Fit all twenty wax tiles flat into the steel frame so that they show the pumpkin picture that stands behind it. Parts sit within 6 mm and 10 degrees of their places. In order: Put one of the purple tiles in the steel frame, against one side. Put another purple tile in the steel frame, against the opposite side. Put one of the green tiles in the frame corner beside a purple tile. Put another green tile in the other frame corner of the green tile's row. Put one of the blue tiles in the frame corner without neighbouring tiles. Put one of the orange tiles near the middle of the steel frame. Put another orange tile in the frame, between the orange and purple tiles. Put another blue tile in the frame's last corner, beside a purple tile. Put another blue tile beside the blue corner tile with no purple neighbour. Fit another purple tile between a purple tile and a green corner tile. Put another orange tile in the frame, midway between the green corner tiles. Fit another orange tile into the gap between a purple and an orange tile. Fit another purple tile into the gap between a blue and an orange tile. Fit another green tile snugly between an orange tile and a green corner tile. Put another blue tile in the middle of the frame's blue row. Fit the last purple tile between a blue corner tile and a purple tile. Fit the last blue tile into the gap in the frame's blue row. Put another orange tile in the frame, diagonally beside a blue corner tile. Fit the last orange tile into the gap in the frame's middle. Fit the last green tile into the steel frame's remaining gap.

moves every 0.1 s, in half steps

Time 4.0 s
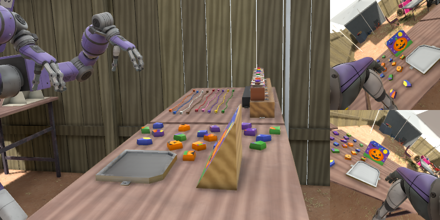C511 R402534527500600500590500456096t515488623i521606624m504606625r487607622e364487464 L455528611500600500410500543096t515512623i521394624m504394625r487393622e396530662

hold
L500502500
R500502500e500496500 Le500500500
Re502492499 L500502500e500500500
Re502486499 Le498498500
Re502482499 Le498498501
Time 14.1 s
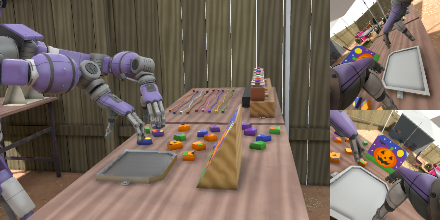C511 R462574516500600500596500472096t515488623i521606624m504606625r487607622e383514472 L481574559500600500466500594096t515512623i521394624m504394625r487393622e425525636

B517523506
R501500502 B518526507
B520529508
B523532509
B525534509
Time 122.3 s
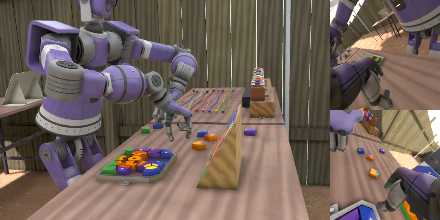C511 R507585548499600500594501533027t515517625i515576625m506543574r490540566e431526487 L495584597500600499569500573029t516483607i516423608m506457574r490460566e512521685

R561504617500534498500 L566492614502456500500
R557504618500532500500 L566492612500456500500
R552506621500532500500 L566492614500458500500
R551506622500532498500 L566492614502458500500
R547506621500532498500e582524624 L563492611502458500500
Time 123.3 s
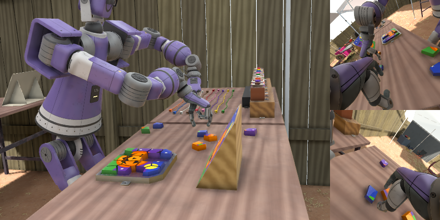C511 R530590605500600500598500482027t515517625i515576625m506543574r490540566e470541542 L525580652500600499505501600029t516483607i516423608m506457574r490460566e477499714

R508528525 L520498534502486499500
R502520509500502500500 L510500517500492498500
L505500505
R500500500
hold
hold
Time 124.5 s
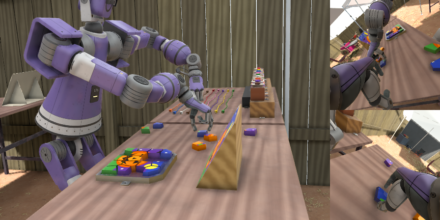C511 R531596610500600500598500480027t515517625i515576625m506543574r490540566e470544549 L528580656500600500498500600029t516483607i516423608m506457574r490460566e475498714

R500512500t500502500i500497500
Rt500508500i500491500
R500502500t500512500i500488500
Rt500512500i501488500
Rt500503500i500498500
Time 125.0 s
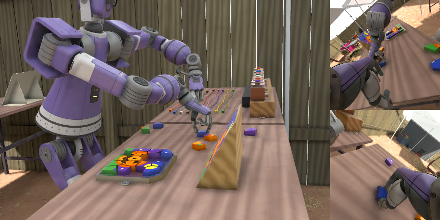C511 R531598610500600500598500480017t515524625i515569626m506543574r490540566e469545549 L528580656500600500498500600029t516483607i516423608m506457574r490460566e475498714

R500502500t500504498i501495498m500500499r500500499
Rt500509497i501490497m501500497r500500497
Rt501511497i502488497
Ri501489497m500500497r500500497
R500498500t501512497i501488497m500500497r500500497 L502500500500498500500
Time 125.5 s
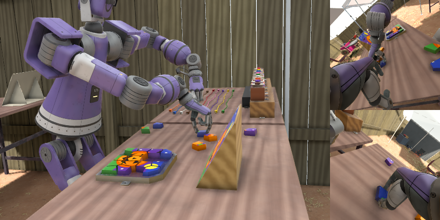C511 R531598610500600500598500480016t515524624i515568625m507543571r490540563e469545549 L528580656500600500498500600029t516483607i516423608m506457574r490460566e475498714

R500486500m500500497 L519502507500490500500
R500470500m500500497r500500497 L540504512500478500500
R499452498e511476488 L564506516500462500500
R497440489m500500497r500501497 L584508519500448500500
R485440463 L596510518500438500500
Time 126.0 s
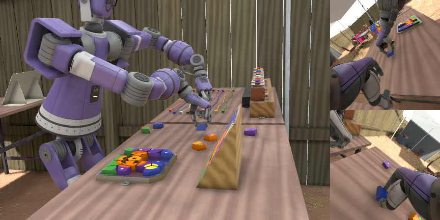C511 R531589609500600500598500480016t515524624i515568625m507543567r490540558e471541547 L540581660500600500474500596029t516483607i516423608m506457574r490460566e478500713

R469454436m500500497 L600510513500432500500t499503502i499498501
R457472417m500501498r500501499 L596510506500430500500i499497502
R455486410e468498407 L587510497500430498500
R455496410e462496408 L581510492502430499500t500501501
R458498413m500501499r500501499e456496414 L572510485500434498500
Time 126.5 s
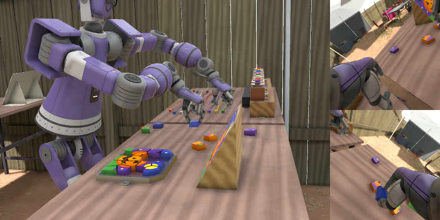C511 R521582590501600500598499480016t515524624i515568625m507544564r490542557e465540525 L563584661499600500423499564033t515486609i515420610m506457574r490460566e487504709

R458502415e450500419 L563510479500434498500
R458500415e446496420 L556510473500434498500
R456502412e440494421 L553508464500432498500
R455500408e431488421 L548508457503430497500
R453502408e424486425 L541510446503430497500
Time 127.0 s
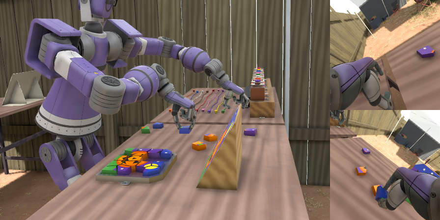C511 R510582567500600500598500480017t515524624i515568625m507545563r490543556e450539504 L577587654499600500401499511033t515486609i515420610m506457574r490460566e498513701

R453500408e415482427 L534508439500428498500e562544433
R453500408e412480434 L526508432500428498500e564542419
R455500408e408476441 L517510424502430499500
R455500408e402472446 L508512413502430499500
R455502410e402468454 L501510405502428499500
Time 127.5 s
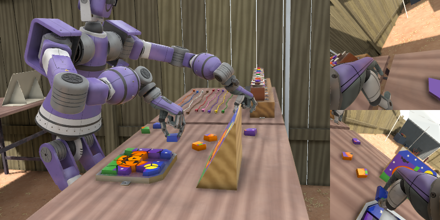C511 R499582543500600500598500480017t515524624i515568625m507545563r490543556e427533488 L584589635500600499413500450033t515486609i515420610m506457574r490460566e514524680

R457506417e408470464 L494512403502430500500
R463510427e418474475 L488512402502436500500
R470514439 L484518407502442500500
R477522453 L483522419500452500500
R485524471 L485526445500468500500
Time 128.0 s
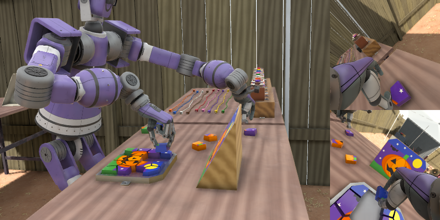C511 R490585525500600500598500480017t515524624i515568625m507545563r490543556e408527482 L581593612500600500452500412033t515486609i515420610m506457574r490460566e522533648

R491524485 L490528465500480500500
R497518495 L496522483500490500500
hold
hold
hold
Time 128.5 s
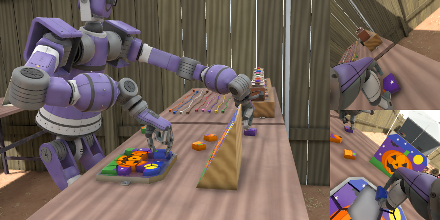C511 R489589523500600500598500480017t515524624i515568625m507545563r490543556e405528482 L580598607500600500461500408033t515486609i515420610m506457574r490460566e521535640

R500500500500498500500
R500506500t501517496i503483495 L504504499
R498512501t501519495i503481495 L509510498
R498518501r500501500 L509516496502500499500
R500520500 L507516498
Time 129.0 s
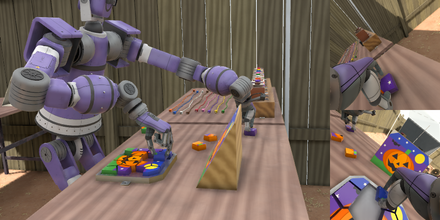C511 R488592523500600500598500481016t515525624i515567625m507545563r490543556e405529482 L581600607500600501461501408033t515486609i515420610m506457574r490460566e521535637

R500522500 L502514499500500500500
R500520500 L500510500t501497498i501503498
R500514500i503482494 Lt501492498i501508498
R500510500t501515497i502486496 L500502500t502488498i502512498
R500506500t501505499i501495499 Li501510499
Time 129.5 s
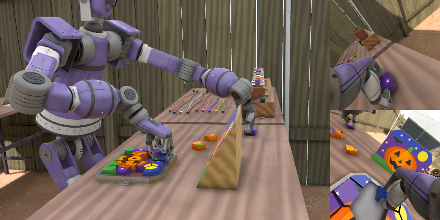C511 R488596523500600500598500481017t514524624i515567625m507545563r490543556e405531483 L581602606500600500461500408025t516481608i516426609m506457574r490460566e521536636

R502504500t500499500i500501500 Lt500499499i500502499
R502496499t500499500i500502500 Lt500495498i501506497m500500498r500500498
R502486499t500498500i500502500 Lt501490496i502510495m500500497r500500497
R500480500t500498500i500502500 Lt501489497m500500497
R498480500t500497500i500504500m500500501r500499501 Lt501488497i502511497m500500497r500500497
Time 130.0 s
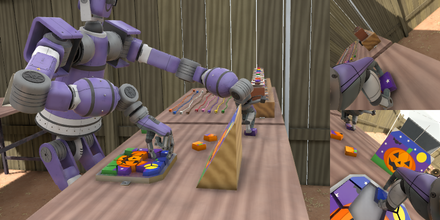C511 R489593523500600500598500481021t514521624i515571626m507545563r490543556e405530482 L581602606500600500461500408025t517481607i517426608m506456571r490460563e521536636

R500482500t500499500m500499505r500498505 Lm500500497r500500497
R500488500m500499506r500497506 Lm500500497
R500494500m500500506r500498507 Li501511496m500500497r500500497
R500498500m500500506r500499505
Rm500499505r500500504 Lm500500497r500499497
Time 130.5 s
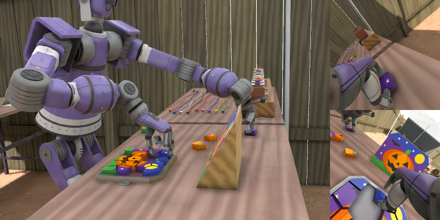C511 R489591523500600500598500481023t514521624i515574626m507544572r490540564e405529482 L581602606500600500461500408025t516481607i516426608m506456567r490460559e521536636

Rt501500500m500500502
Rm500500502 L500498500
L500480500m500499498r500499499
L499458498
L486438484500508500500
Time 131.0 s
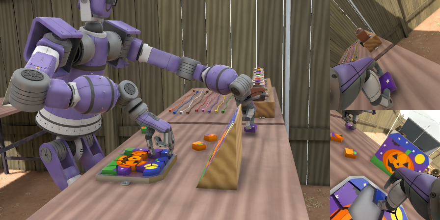C511 R489591523500600500598500481023t515521624i515574626m507544574r490540566e405529482 L581596606500600500460500408026t516481607i516426608m506455563r490458556e521535638

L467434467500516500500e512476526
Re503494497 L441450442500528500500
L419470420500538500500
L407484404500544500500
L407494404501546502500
